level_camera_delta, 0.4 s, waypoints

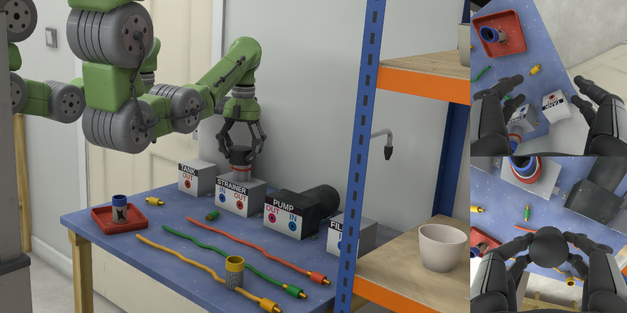R 33 455 1466, 0 100 -1, 94 -1 -34, 43, tips 18 -29 146, 18 30 146, -18 29 146, -18 -28 146. L -241 466 1652, 1 100 0, -29 0 96, 80, tips 19 48 147, 18 -48 147, -18 -48 146, -18 48 146. Base. Camera 667, 1 30 95, 100 -4 0

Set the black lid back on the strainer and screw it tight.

R502504598502469500485t499520494i505471491m505470488r505528490 L485501507500500501501t500500500i500500500m500500501r500501501
